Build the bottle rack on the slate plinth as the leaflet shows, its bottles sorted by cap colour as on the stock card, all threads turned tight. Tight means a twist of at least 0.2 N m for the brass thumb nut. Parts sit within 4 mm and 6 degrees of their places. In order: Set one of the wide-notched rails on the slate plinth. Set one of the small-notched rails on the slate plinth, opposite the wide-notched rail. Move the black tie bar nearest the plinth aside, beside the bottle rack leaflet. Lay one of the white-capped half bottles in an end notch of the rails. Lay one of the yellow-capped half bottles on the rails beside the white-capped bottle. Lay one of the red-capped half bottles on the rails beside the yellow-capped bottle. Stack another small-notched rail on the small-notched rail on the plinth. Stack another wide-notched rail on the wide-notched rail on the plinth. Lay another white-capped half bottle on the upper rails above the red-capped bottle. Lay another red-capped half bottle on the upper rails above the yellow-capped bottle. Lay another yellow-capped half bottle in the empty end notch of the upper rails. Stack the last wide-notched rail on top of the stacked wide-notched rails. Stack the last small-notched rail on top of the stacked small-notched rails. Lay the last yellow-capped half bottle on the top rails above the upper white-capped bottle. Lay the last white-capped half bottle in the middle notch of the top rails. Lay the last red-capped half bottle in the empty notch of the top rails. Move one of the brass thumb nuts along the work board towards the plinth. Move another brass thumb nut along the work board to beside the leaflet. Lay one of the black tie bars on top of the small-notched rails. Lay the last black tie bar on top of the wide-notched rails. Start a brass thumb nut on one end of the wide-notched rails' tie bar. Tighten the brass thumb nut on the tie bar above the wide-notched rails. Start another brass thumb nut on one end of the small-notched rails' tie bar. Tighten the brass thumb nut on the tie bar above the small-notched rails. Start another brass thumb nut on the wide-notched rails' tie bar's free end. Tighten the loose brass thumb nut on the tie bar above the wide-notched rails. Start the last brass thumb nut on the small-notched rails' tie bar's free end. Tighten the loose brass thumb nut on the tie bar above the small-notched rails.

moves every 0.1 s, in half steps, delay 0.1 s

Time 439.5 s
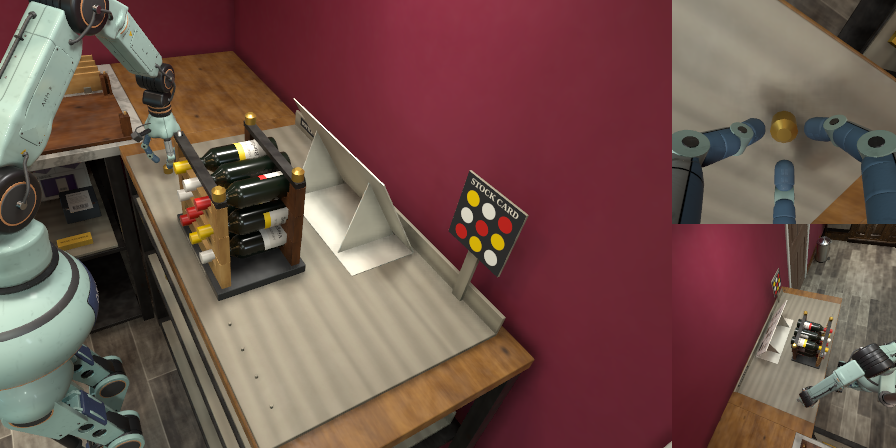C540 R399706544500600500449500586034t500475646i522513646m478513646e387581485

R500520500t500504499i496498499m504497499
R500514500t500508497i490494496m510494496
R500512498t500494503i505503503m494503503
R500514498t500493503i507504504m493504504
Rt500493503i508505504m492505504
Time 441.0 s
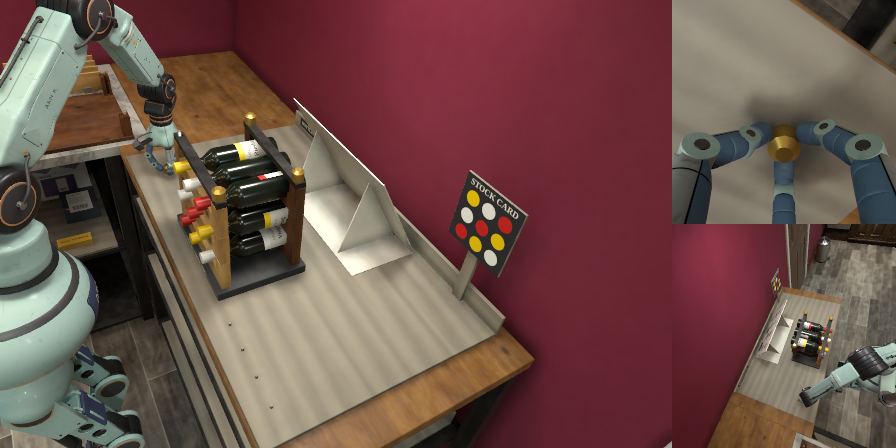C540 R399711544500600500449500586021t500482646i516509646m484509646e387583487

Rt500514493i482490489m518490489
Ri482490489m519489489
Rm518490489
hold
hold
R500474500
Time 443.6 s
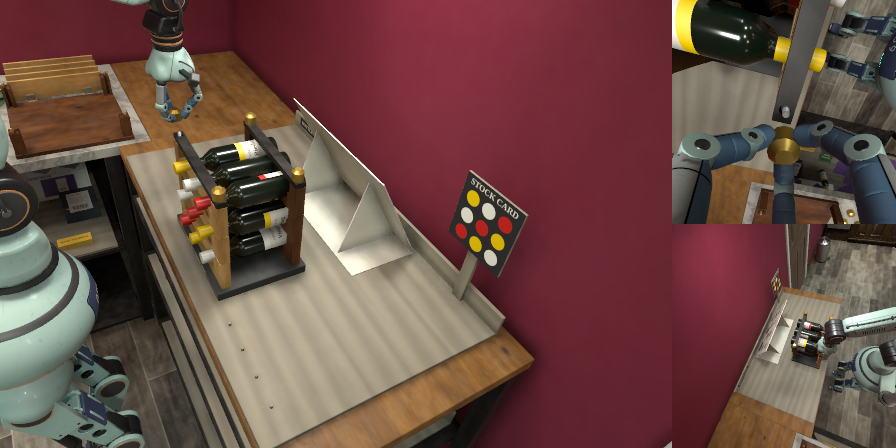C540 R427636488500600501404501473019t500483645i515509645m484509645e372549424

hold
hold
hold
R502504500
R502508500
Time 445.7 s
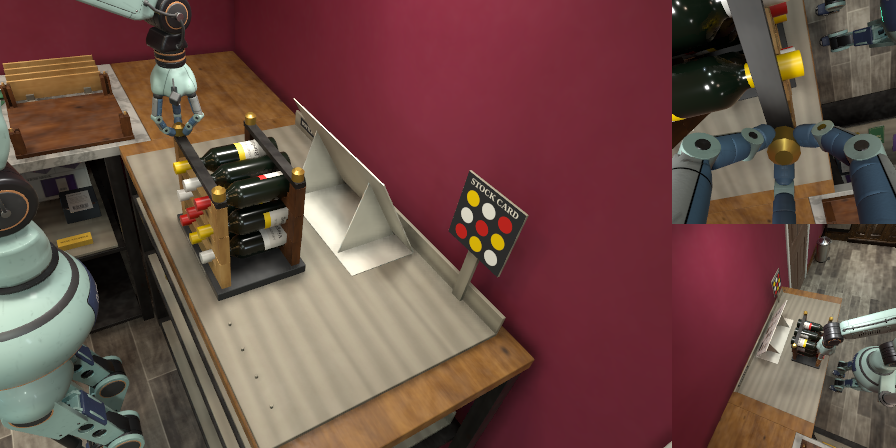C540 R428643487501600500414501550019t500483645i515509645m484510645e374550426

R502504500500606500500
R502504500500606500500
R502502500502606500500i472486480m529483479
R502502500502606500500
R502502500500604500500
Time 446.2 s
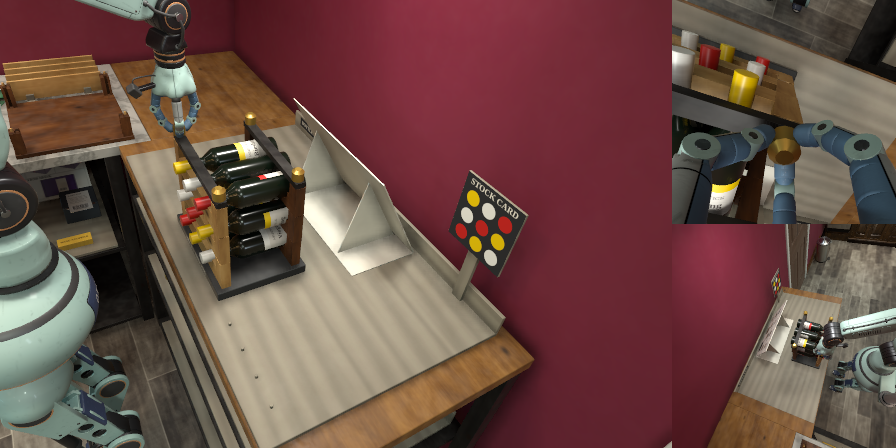C540 R428643488501600501485499599019t500483645i515509645m484510645e374550426

R504502501500604500500
R504502501500606500500
R504502499500606500500
R504502499500608500500
R504502499500606500500
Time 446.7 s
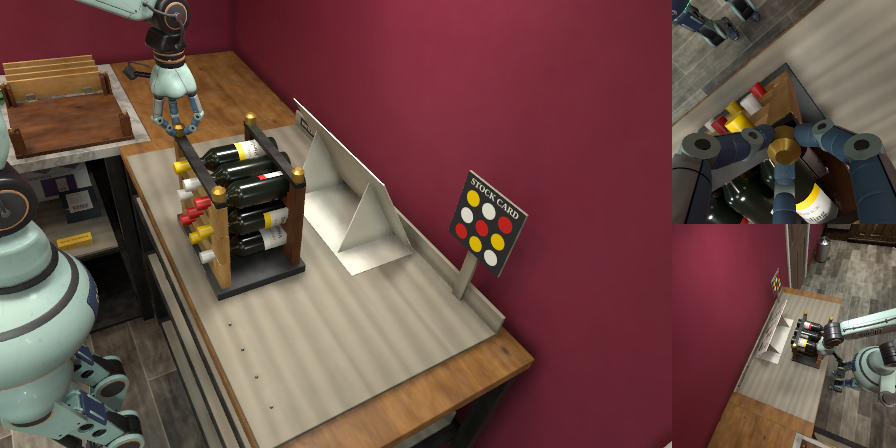C540 R428643488501600501580499560019t500483645i515508645m485510645e374550426

R502502498500606500500
R502502498500606500500i470487480m528482479
R503502496500606500500
R503502496500604500500
R503502496500604500500
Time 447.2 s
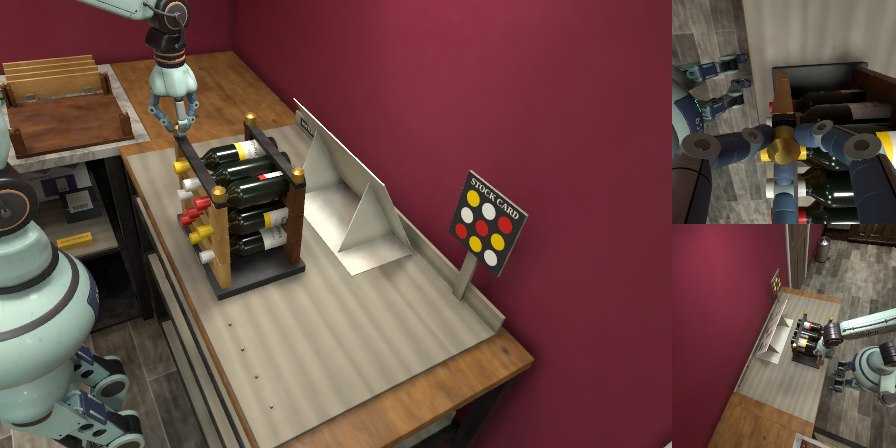C540 R428643488501600500597499477019t500483645i515509645m484509645e374550426

R503504496500606500500
R501502496500606500500
R501502496500606500500t500522487
R501502496500606500500
R501502496500604500500
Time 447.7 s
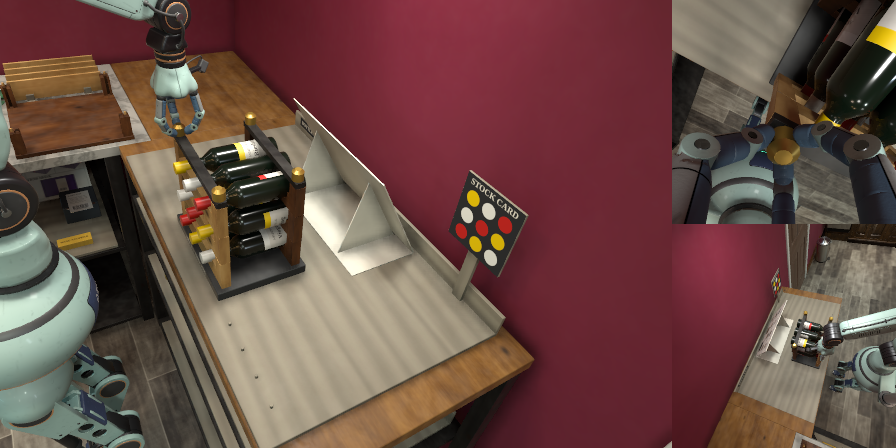C540 R428643488501600500534500406019t500483645i514509645m484509645e374550426

R500504498500606500500
R500502498500606500500m530483478
R498502498500600500500
R498502498500562500500
R500502498500522500500
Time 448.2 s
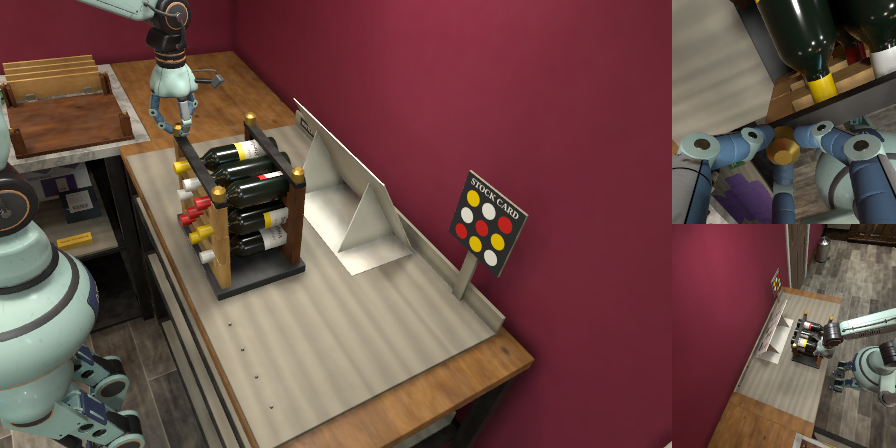C540 R428643488501600500451501413019t500483645i514509645m484509645e374550426

hold
hold
R500500500500500500500
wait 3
R500502500500498500500t500514493i481491489m520489488
R500502500500496500500t500502499i496498499m504498499
R498502500500494500500t500498500i501501500m499501500
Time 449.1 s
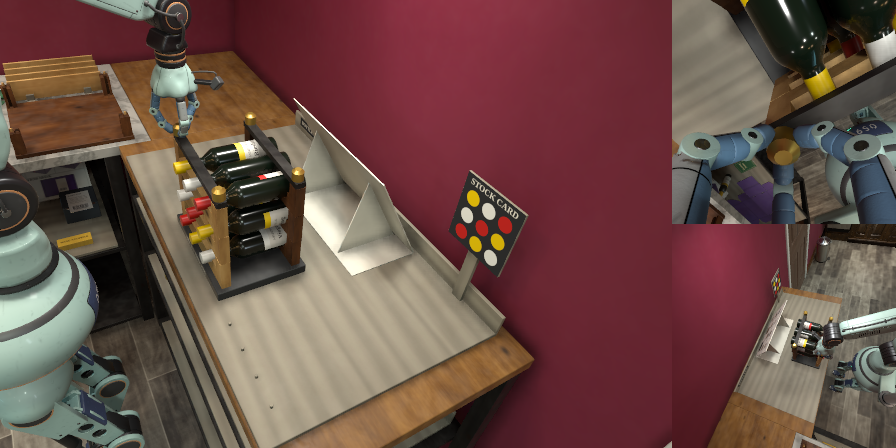C540 R428643488501600500450500413019t500483645i514509645m483509645e374550426

R498502500500484500500t500497500i503502500m497502500
R500504500500450500500t500494500i506504500m495504500
R500502500500412500500t500492501i508504501m494505501
R500500500498394500500m496503501
R500500500498392500500
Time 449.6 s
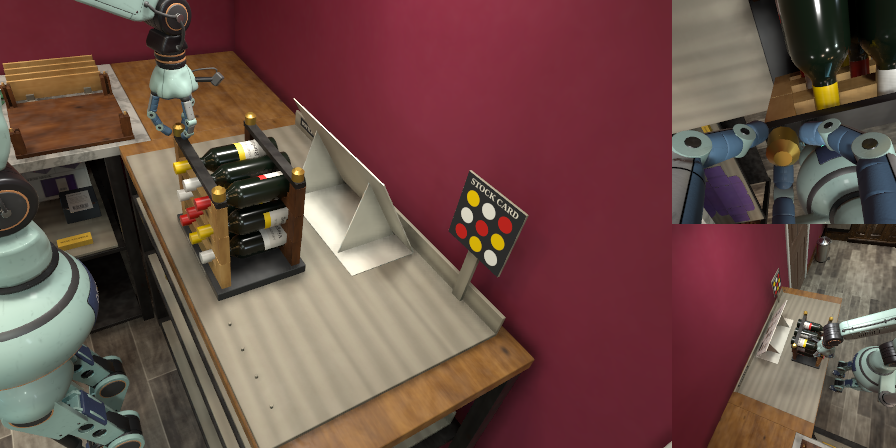C540 R428644488501600500495500400036t500474646i522513646m477513646e374550426

R500500500500390502500
R500500500500390502500
R500500500500390500500
R500500500500390500500
R500500500498390500500
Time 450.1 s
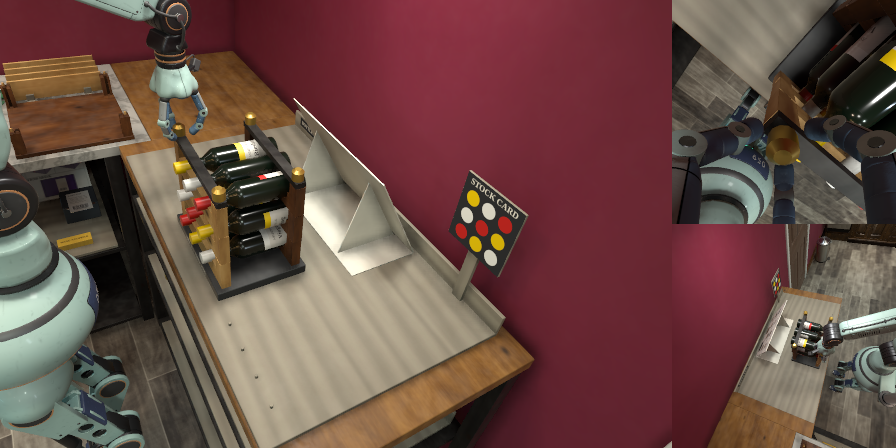C540 R428644488501600500583499444039t500472646i524514646m476514646e374550426

R500500500498390500500
R500500500500390500500
R500500500500392500500
R500500498498390500500
R500500500498390500500
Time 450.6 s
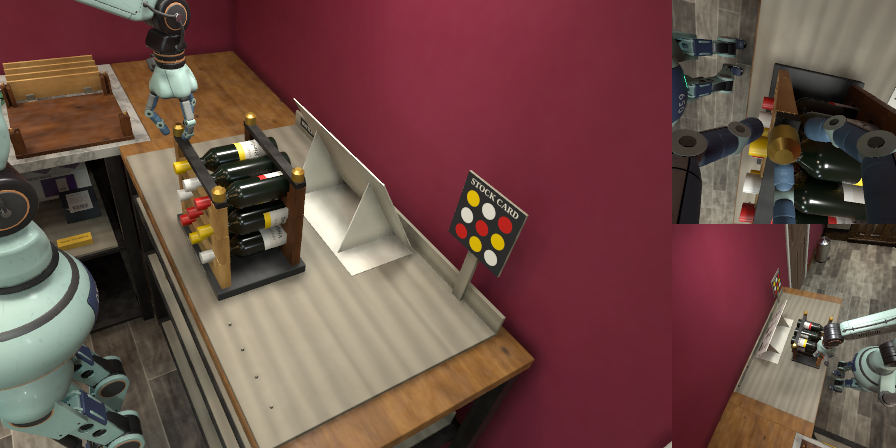C540 R428644488502600500591498541039t500472646i524514646m476514646e374550426

R500500500498390502500
R500500500498392502500
R500500500500392500500
R500500500500390500500
R500500500498390500500
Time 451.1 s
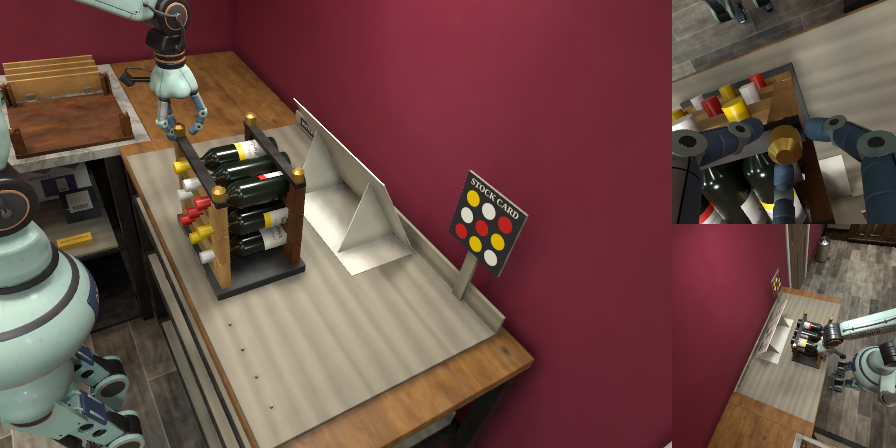C540 R428644488502600500513499599039t500472646i524514646m476514646e374550426

R500500500498390500500
R500500500500390500500
R500500500500392502500
R500500500498392500500
R500500500498390500500
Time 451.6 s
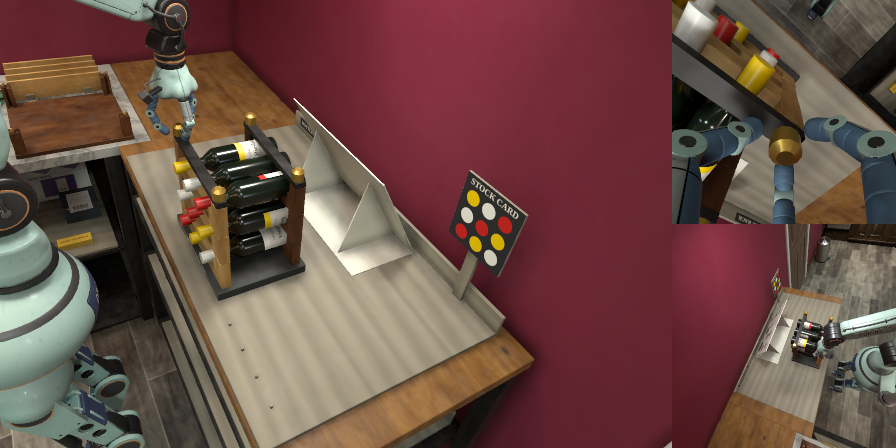C540 R428644488501600500422501563039t500472646i524514646m476514646e374550426

R500500500500388500500
R500500500500392500500
R500500500498390500500
R500500500498396500500
R500496500500420500500
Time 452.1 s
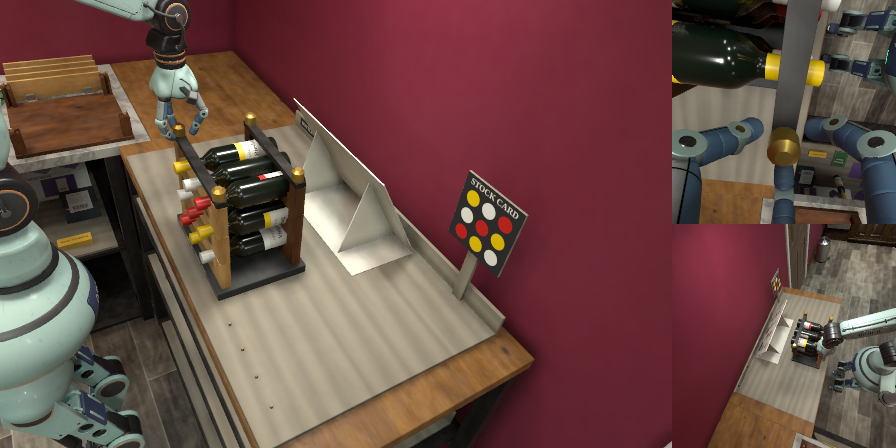C540 R428644488501600500410501457039t500472646i524514646m476514646e374550426

R498492500500450500500
R498494500500476500500
hold
hold
Rt500506500i496497500m505497500
